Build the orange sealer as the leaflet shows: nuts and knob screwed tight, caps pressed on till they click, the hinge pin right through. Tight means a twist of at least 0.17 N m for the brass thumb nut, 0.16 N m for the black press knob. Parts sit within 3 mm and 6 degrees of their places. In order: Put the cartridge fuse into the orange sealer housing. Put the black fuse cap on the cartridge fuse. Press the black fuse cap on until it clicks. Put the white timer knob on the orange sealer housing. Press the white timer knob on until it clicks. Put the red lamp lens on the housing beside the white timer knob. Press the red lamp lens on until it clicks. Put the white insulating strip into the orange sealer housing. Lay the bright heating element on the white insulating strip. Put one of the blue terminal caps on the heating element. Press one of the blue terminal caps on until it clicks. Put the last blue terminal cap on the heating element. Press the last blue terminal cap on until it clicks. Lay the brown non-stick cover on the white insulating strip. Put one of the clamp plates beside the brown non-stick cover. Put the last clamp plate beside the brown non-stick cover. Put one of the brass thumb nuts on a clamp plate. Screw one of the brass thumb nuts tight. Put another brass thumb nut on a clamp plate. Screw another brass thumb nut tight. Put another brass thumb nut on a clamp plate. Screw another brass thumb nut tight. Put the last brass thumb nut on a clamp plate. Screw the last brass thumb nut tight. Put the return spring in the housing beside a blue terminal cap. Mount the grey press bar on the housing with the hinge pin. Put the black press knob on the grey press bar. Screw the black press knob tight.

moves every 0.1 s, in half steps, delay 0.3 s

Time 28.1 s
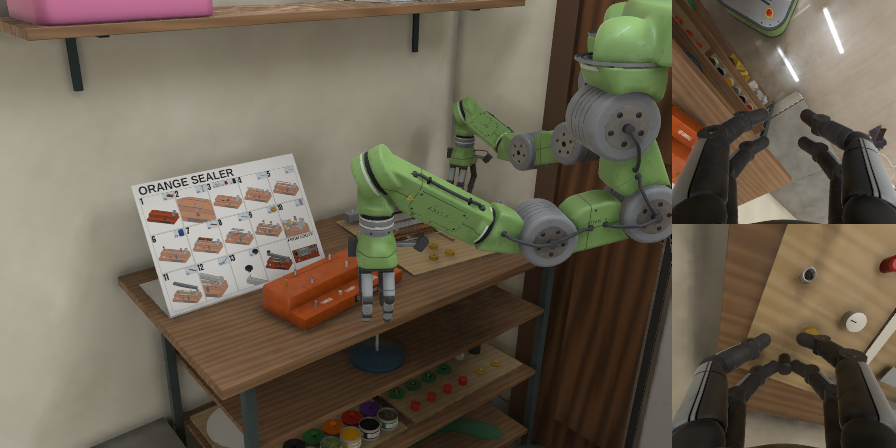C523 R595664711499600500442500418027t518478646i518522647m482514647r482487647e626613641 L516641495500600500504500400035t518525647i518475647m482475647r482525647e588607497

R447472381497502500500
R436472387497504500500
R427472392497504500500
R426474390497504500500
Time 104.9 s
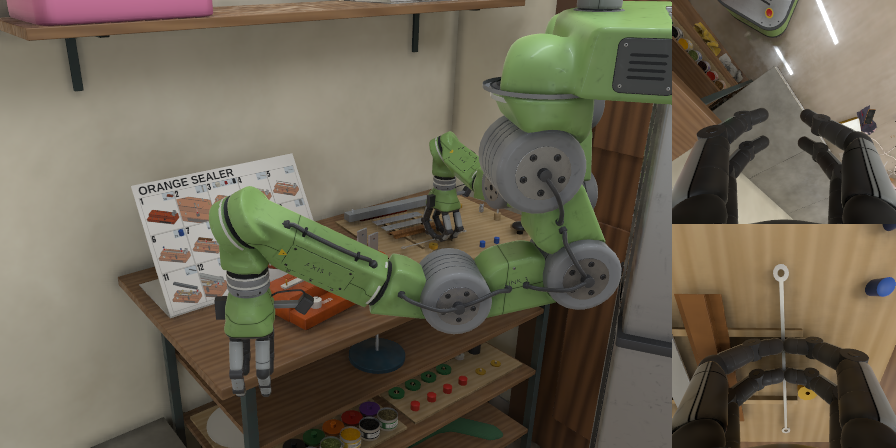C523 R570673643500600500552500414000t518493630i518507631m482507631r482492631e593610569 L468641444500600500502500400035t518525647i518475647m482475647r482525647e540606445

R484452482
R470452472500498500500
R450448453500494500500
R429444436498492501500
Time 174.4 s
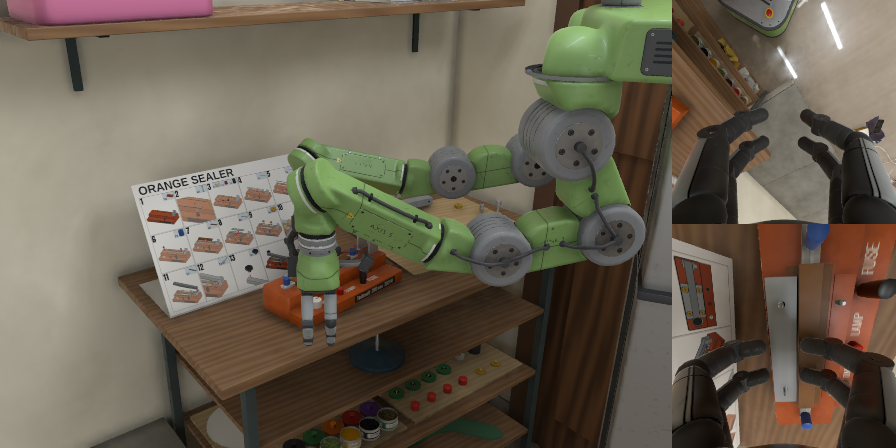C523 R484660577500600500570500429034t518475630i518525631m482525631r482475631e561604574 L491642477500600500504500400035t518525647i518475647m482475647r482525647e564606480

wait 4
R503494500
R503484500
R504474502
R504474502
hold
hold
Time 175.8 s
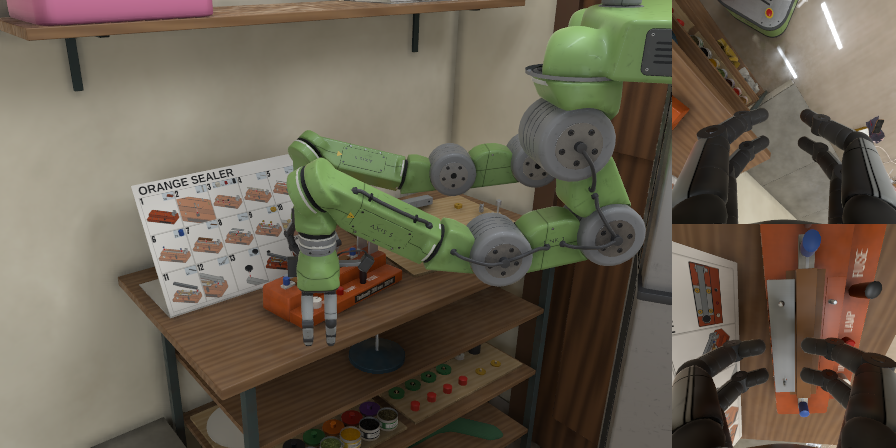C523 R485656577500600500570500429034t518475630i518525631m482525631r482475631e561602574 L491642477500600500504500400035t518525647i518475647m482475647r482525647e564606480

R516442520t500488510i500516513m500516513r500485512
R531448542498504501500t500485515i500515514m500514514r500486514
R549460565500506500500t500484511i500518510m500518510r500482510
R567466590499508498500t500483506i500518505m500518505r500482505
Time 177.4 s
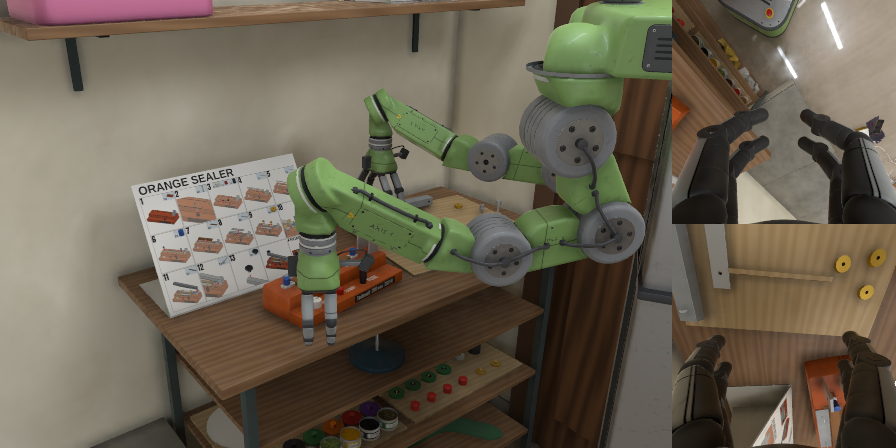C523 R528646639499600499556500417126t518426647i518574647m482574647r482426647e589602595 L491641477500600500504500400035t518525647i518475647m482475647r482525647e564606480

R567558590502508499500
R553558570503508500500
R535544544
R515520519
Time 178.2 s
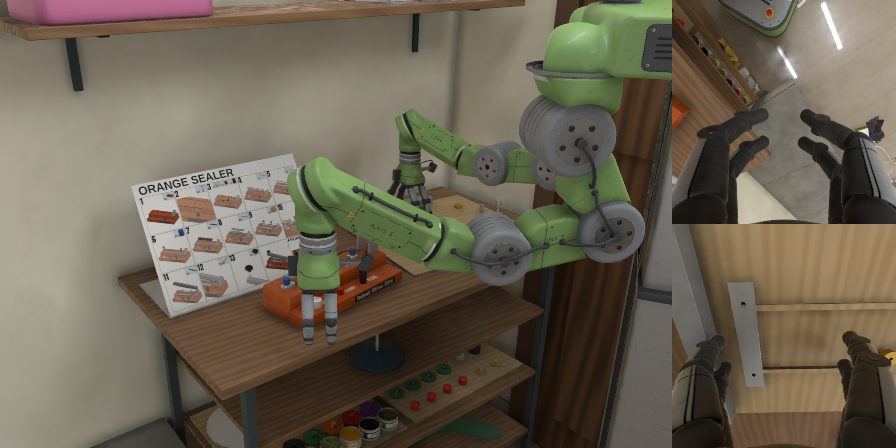C523 R550664669500600499549499413126t518426647i518574647m482574647r482426647e597610608 L491641477500600500504500400035t518525647i518475647m482475647r482525647e564606480

hold
R500500497
hold
hold
hold
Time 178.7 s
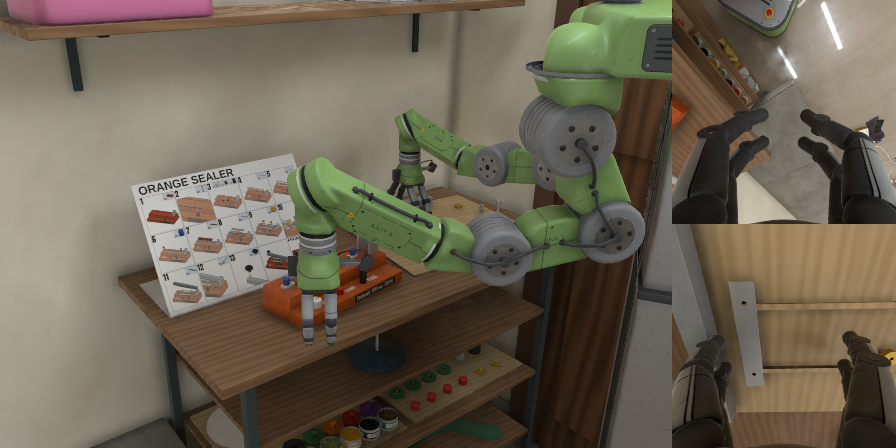C523 R549664668500600500549500413126t518426647i518574647m482574647r482426647e597610608 L491641477500600500504500400035t518525647i518475647m482475647r482525647e564606480

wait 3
R502514499500502500500
R502530499
R502536499
R503530500
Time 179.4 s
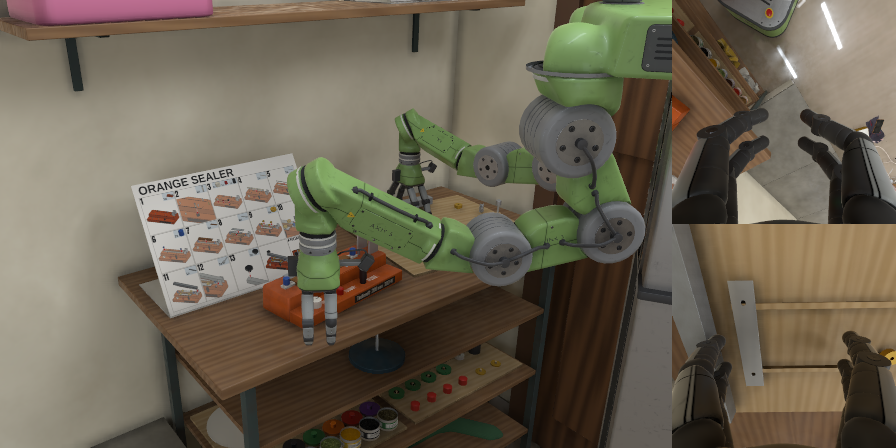C523 R549665668500600500549500413126t518426647i518574647m482574647r482426647e597610608 L491641477500600500504500400035t518525647i518475647m482475647r482525647e564606480

R503518500
hold
hold
hold
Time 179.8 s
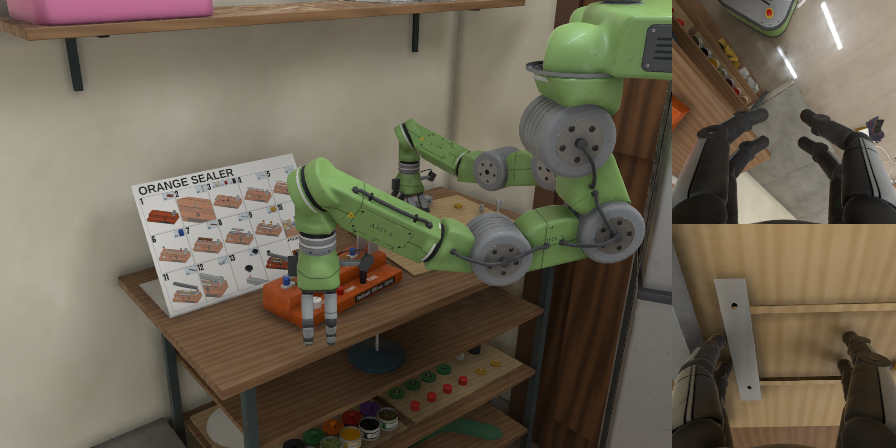C523 R549672668500600500549500413126t518426647i518574647m482574647r482426647e597613608 L491642477500600500504500400035t518525647i518475647m482475647r482525647e564606480

R505498491t500503500i500497500m500497500r500503500
R509498483t500508500i500492500m500492500r500508500
R512498480t500512500i500489500m500489500r500512500
R512498480t500511500i500490500m500489500r500511500
R512498480t500508499i500490499m500490499r500511499
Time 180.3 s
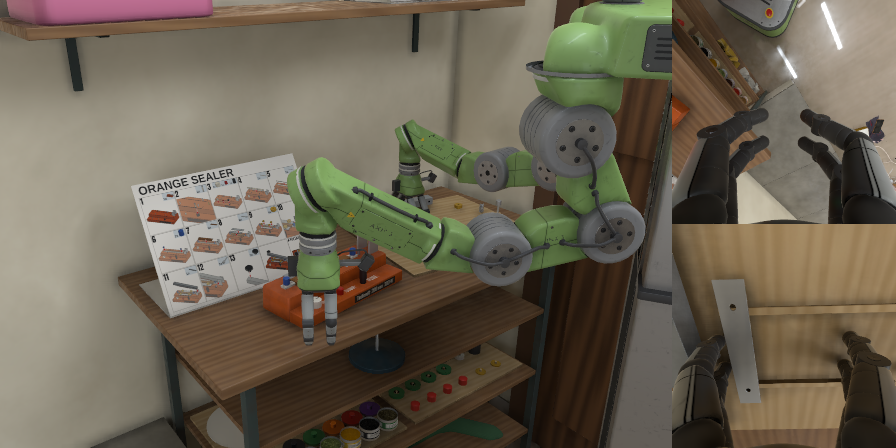C523 R550672668500600500549500413126t518427647i518573647m482573647r482427647e597613607 L491642477500600500504500400035t518525647i518475647m482475647r482525647e564606480

R509496483t500506500i500490500m500490500r500511500
R505480491t500505500i500490500m500489500r500511500
R502466499t500506500i500489500m500488500r500512500
R494462512t500507500i500489499m500489498r500512497
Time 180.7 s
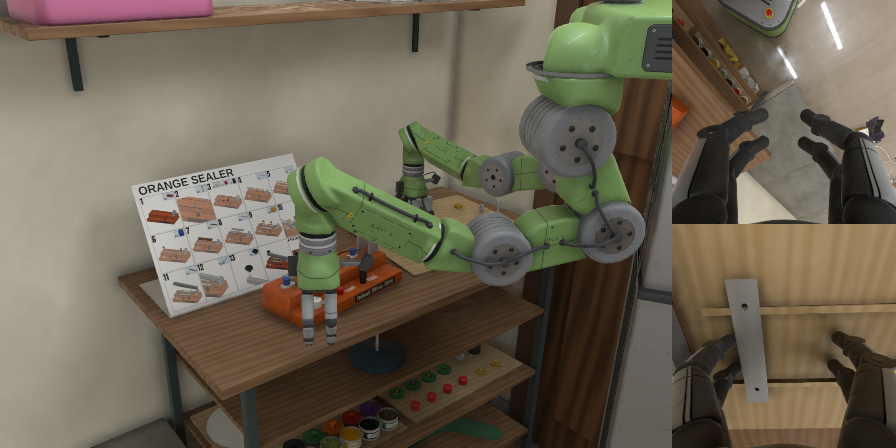C523 R552672664500600500549500413104t518440647i518560647m482560647r482440647e600615603 L491641477500600500504500400035t518525647i518475647m482475647r482525647e564606480

R489470524t500508500i500489495m500489493r500512492
R482482535t500508500i500488489m500488487r500513486
R480492536t500508497i500488485m500488486r500511487
R487496523t500509493i500489488m500489490r500510491
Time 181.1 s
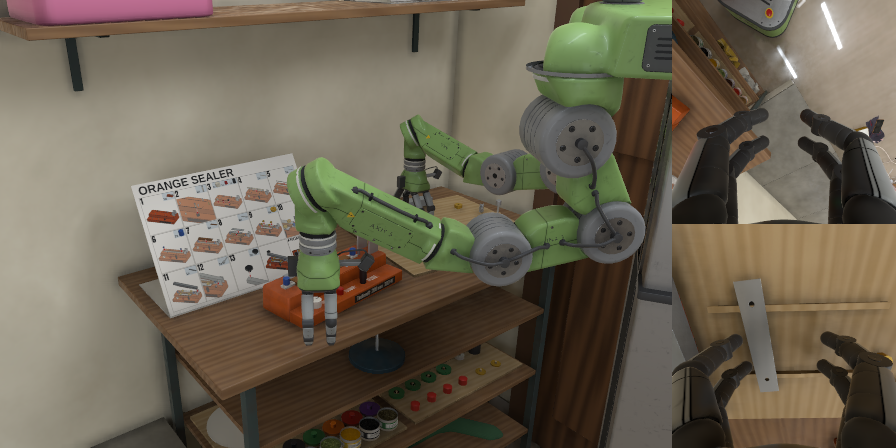C523 R552667664500600500549500413084t518447647i518547647m482546647r482454646e599613604 L491642477500600500504500400035t518525647i518475647m482475647r482525647e564606480

Rt500509490i500490493m500491495r500508496
Rt500511487i500497498m500497499r500502499
Rt500511491i500496500m500496500r500503500
Rt500509494m500498500r500502500
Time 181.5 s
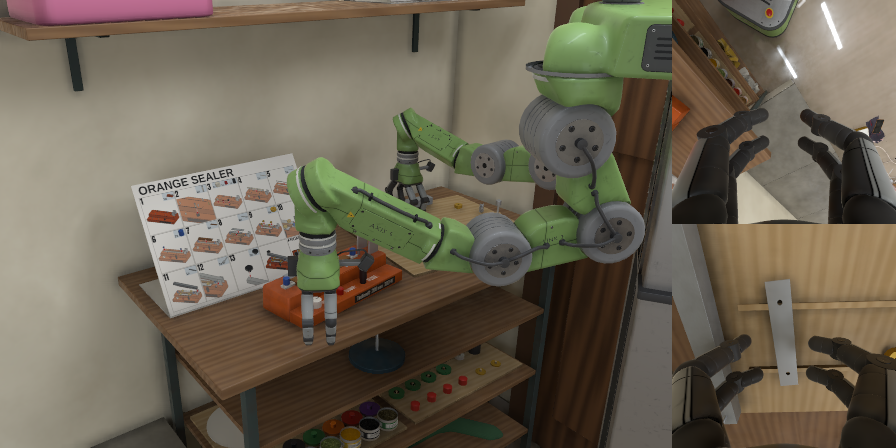C523 R548664670501600500549499413057t518458644i518531633m482531632r482470632e595609610 L491642477500600500504500400035t518525647i518475647m482475647r482525647e564606480

Rt500507498i500497500
Rt500497502i500495499m500495499r500505499
Rt500502500i500499500m500499500r500501500
hold
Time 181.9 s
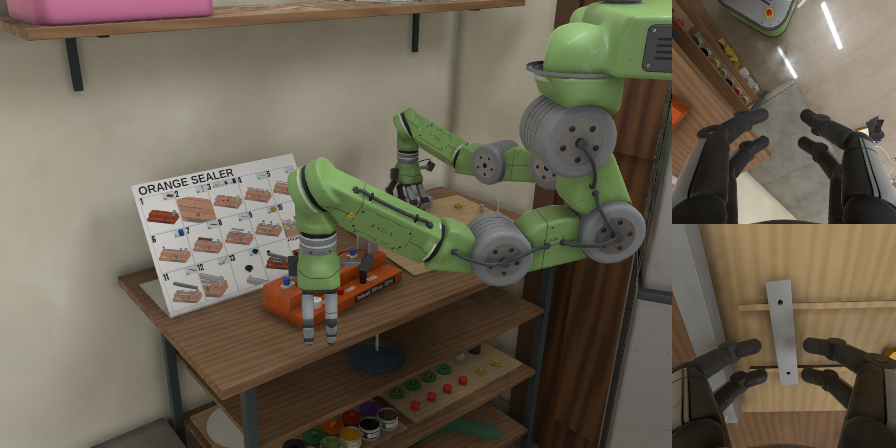C523 R548664670500600500549500413039t518471632i518526631m482525631r482474631e595609610 L492641477500600500504500400035t518525647i518475647m482475647r482525647e564606480

hold
hold
R502522499500492500500m500501500r500499500
R503542498500486500500
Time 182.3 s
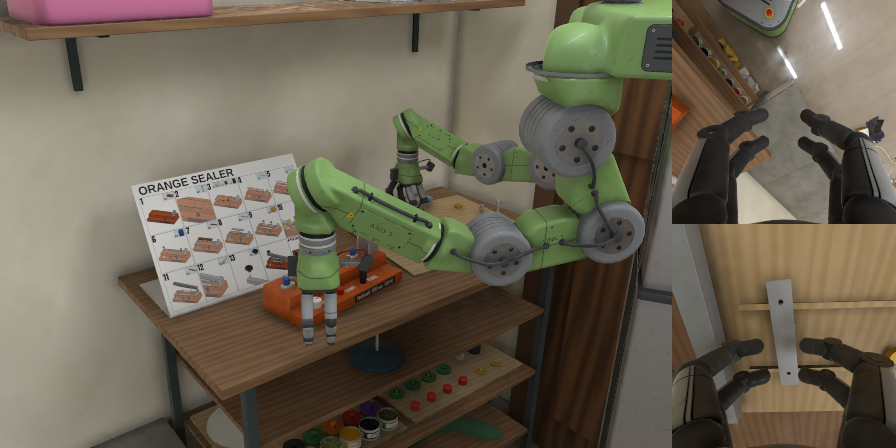C523 R548664670500600500549500413034t518474631i518523630m482523631r482477630e595609610 L491642477500600500504500400035t518525647i518475647m482475647r482525647e564606480

R503550498500488500500
R503540498501494502500
R503524498
hold
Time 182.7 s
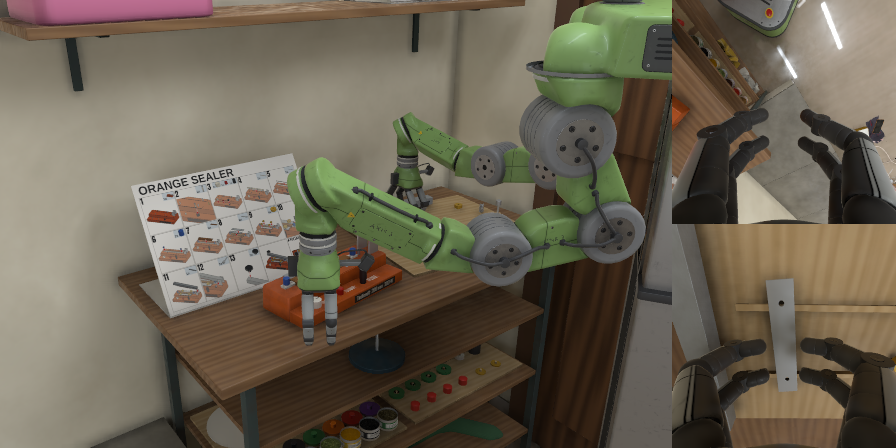C523 R548669670501600500553499415033t518475631i518524631m482524631r482476631e595611609 L491642477500600500504500400035t518525647i518475647m482475647r482525647e564606480

hold
R502498499500498500500
hold
R500498500500500500500t500505500i500495500m500495500r500505500
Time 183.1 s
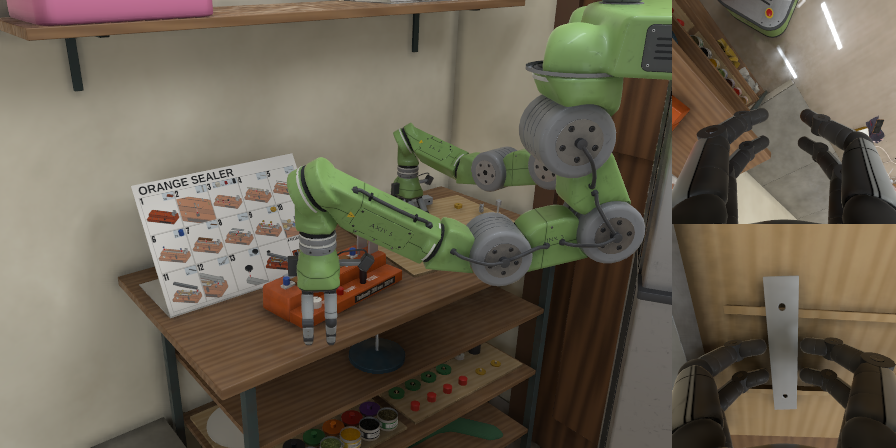C523 R549675670500600500555500417033t518475631i518524631m482524631r482475631e596613609 L491641477500600500504500400035t518525647i518475647m482475647r482525647e564606480

hold
Ri500495500m500495500r500505500
Rt500503500i500498500m500495500r500505500
Rt500498500i500500499m500500499r500502500
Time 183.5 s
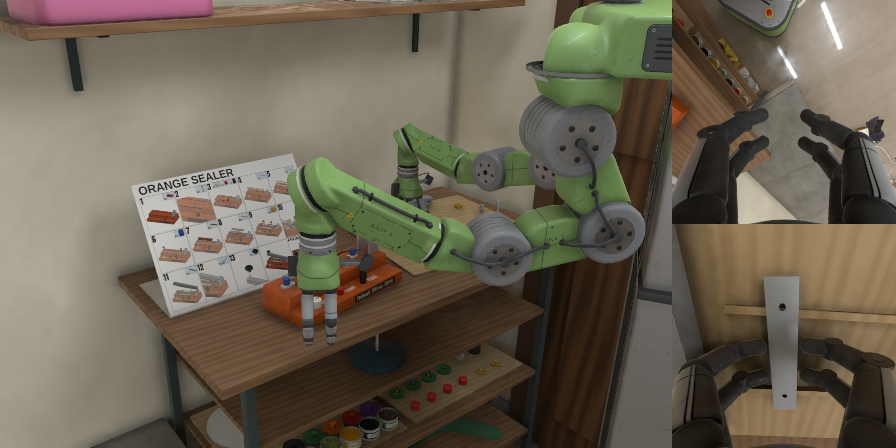C523 R549675670500600500556500417031t518476631i518524631m482524631r482476631e596613609 L491642477500600500504500400035t518525647i518475647m482475647r482525647e564606480

Rt500501498i500495498m500495498r500504498
Ri500494497m500494497r500505497
Ri500494498
Rt500502499r500507497
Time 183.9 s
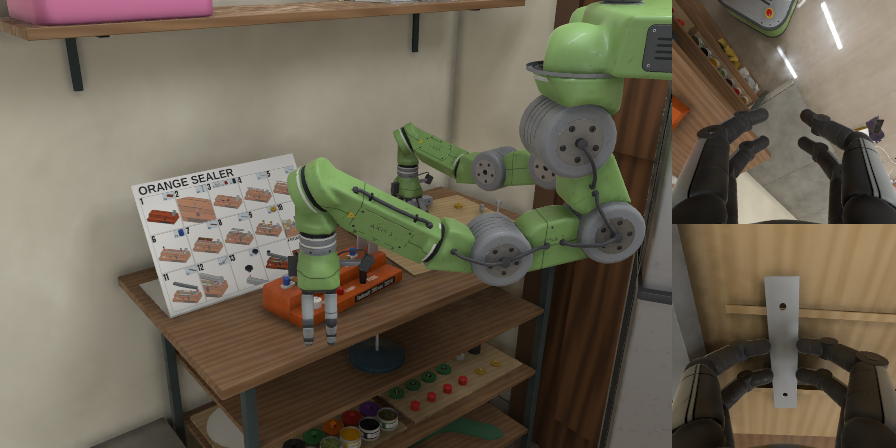C523 R548674670500600500556500417025t518479631i518520630m482520631r482480631e596613609 L491641477500600500504500400035t518525647i518475647m482475647r482525647e564606480

Rt500503499i500493497m500493497
Rm500492497r500509497
Rt500504498i500492496m500491496r500509496
Rt500505498i500491496r500510496
Ri500490495m500490495r500511495
Rt500506497i500489495m500489495r500512494
R500488497i500488494m500488494r500513494
R498470494t500507497
R493456485500498500500
R488454469
R475452446500496500500
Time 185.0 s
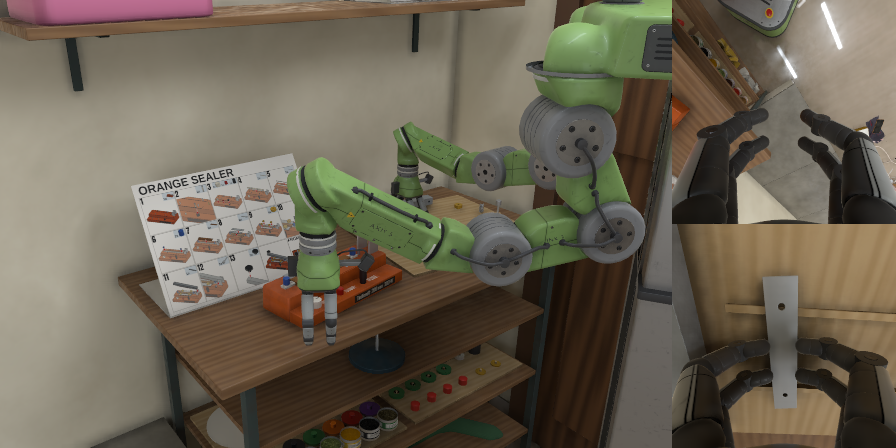C523 R548673670500600500556500417024t518479630i518519630m482520630r482480631e596613609 L491642477500600500504500400035t518525647i518475647m482475647r482525647e564606480

R459448420500496500500
R450444402500494500500
R445444393499494498500
R442446388497494500500
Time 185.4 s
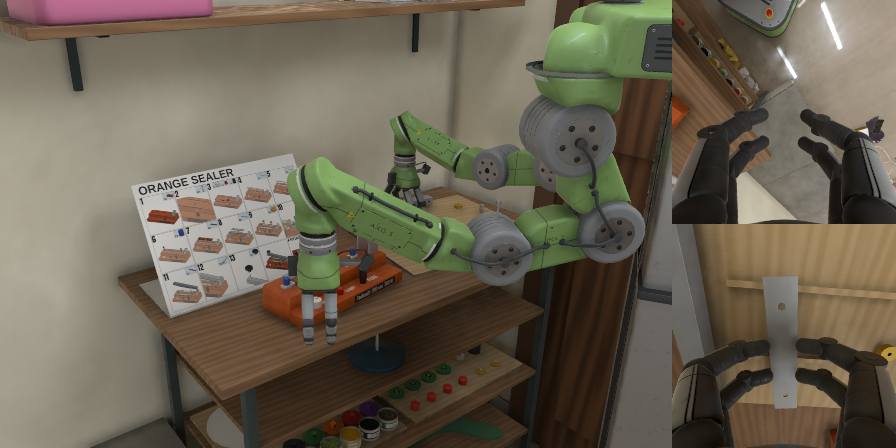C523 R544663662500600500557500418024t518479630i518519630m482520630r482480631e596611606 L491641477500600500504500400035t518525647i518475647m482475647r482525647e564606480

R442452385497494500500
R441458384499494498500
R440466382499494498500
R438472380497494500500
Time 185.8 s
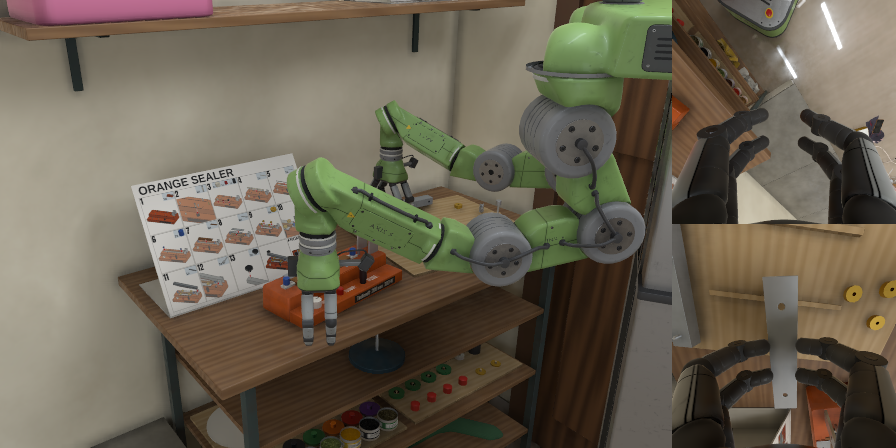C523 R532652640500600501560501420024t518479630i518519630m482520630r482480631e593608596 L491642477500600500504500400035t518525647i518475647m482475647r482525647e564606480

R440478379498492501500
R440486379498492501500
R440494379498494501500
R438502380497494500500
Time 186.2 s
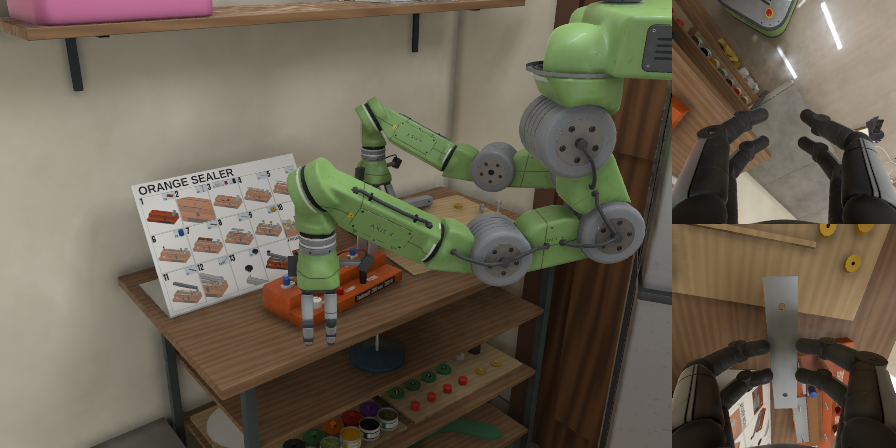C523 R520646616500600501564500423024t518479630i518519630m482520630r482480631e589605588 L491642477500600500504500400035t518525647i518475647m482475647r482525647e564606480

R438510380498494501500
R440518382498492501500
R441526384498492501500e455496456 Le497502500
R453540405
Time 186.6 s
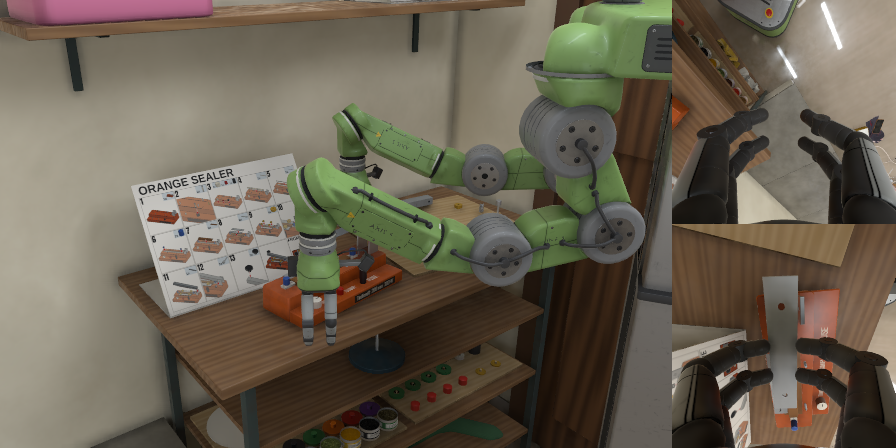C523 R507645591501600501568500426024t518479630i518519630m482520630r482480631e581604580 L491642477500600500504500400035t518525647i518475647m482475647r482525647e564606480

R472558443
R490554477
R499528496
hold
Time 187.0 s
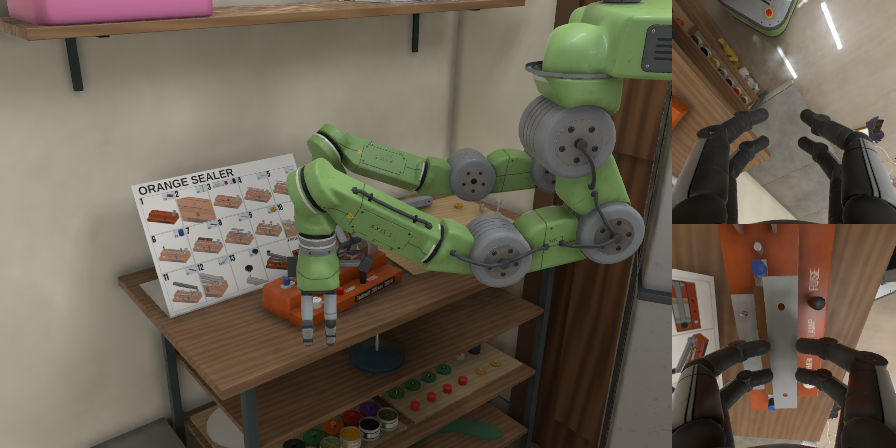C523 R495653569502600501571499429024t518479630i518519630m482520630r482480631e571604571 L491642477500600500504500400035t518525647i518475647m482475647r482525647e564606480

R504500502
hold
hold
hold
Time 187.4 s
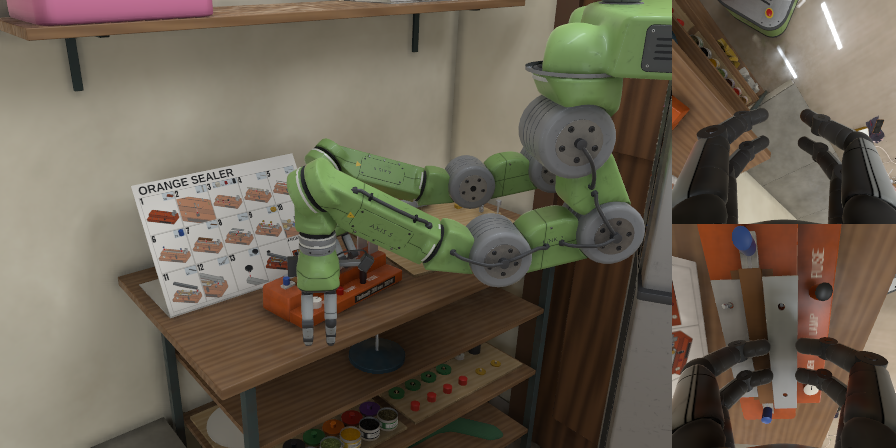C523 R494658567501600500571500429024t518479630i518519630m482520630r482480631e570608569 L491642477500600500504500400035t518525647i518475647m482475647r482525647e564606480

R502500503
hold
R502498503
hold
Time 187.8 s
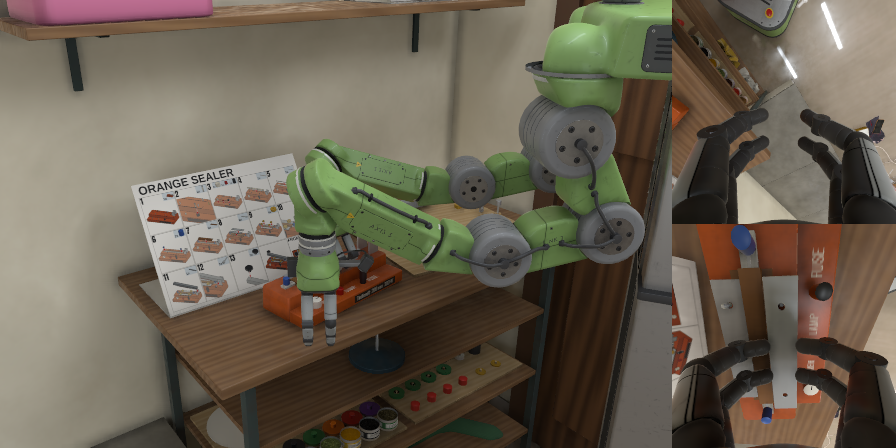C523 R494658567500600500571500429024t518479630i518519630m482520630r482480631e571608570 L491642477500600500504500400035t518525647i518475647m482475647r482525647e564606480

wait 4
R504500502
R503502500
R503504500
R503502500
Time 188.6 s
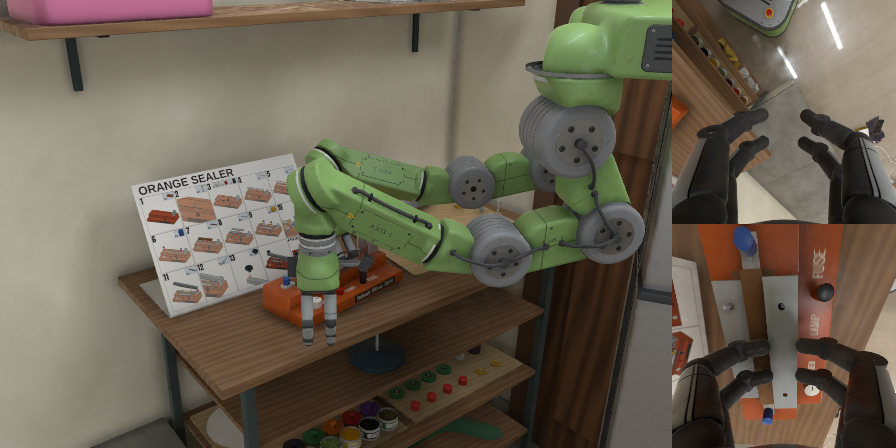C523 R494658568500600500571500429024t518479630i518519630m482520630r482480631e570608570 L491642477500600500504500400035t518525647i518475647m482475647r482525647e564606480

R503502500
R503502500
R503504500
R503504500
